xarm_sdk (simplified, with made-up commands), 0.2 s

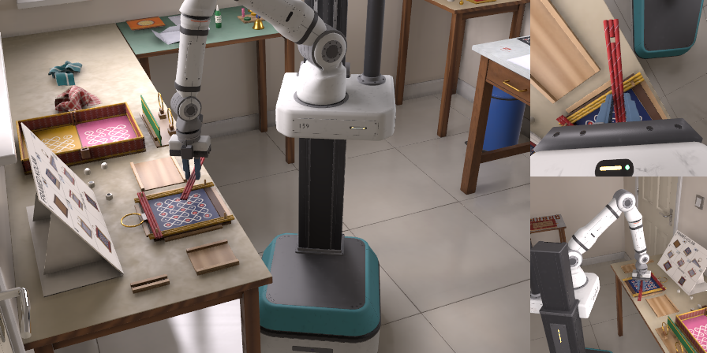R 277 -358 58, -1 0 -100, 0 100 0, 19. Base. Camera 1871 86 1037, -85 -12 -52, -13 99 -2
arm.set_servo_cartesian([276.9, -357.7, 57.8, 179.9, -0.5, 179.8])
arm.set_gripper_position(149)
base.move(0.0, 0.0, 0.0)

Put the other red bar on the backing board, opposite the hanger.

arm.set_servo_cartesian([310.1, -320.3, 57.7, 179.6, -0.1, 193.8])
arm.set_gripper_position(2)
